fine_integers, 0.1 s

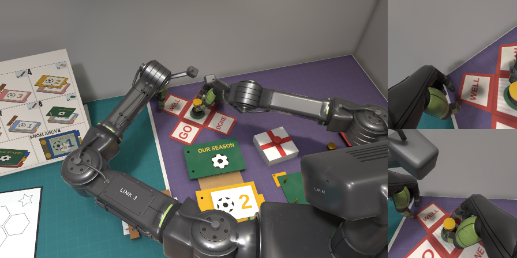R 532 280 53, -3 57 -82, 100 6 0, 12, tips 16 28 124, 15 65 126, 7 45 63, -11 43 56, -22 42 51. L 547 402 33, -5 -3 -100, -94 -33 6, 12, tips 15 -28 124, 15 -66 125, 7 -43 75, -10 -40 66, -21 -39 59. Base. Camera -201 242 885, 60 4 -80, 7 -100 0
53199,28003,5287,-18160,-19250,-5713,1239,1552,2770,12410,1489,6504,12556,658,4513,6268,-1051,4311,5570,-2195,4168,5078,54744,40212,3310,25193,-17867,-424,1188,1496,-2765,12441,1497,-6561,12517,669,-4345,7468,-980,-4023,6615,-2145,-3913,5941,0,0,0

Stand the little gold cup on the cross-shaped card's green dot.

53252,27951,4543,-18211,-19300,-5674,0,1454,3470,12211,1580,5674,12358,655,4500,6305,-1022,4256,5588,-2134,4118,5115,54739,40155,3337,25193,-17867,-420,1173,1490,-2791,12398,1473,-6606,12522,665,-4338,7470,-987,-3983,6562,-2126,-3912,5944,0,0,0
